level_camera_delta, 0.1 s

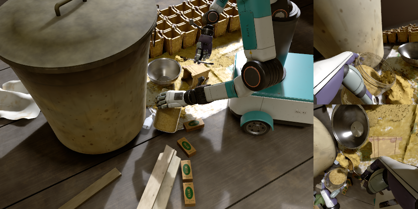R 150 1000 1232, -27 14 -95, -6 99 16, 0, tips 16 41 121, 24 54 121, 6 55 122, -8 29 64, -17 31 56. L 16 1068 1026, -18 90 40, 97 23 -9, 93, tips 12 11 120, 22 -113 114, 3 -106 122, -13 -105 119, -28 -97 101. Camera 1204, -3 72 69, 100 4 0

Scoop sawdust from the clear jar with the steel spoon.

R499500501500500500500t501512495i498493498m500496498r500500499l500500501 L501494496513500495498t500496500i500499500m501508502r500500500l500500500
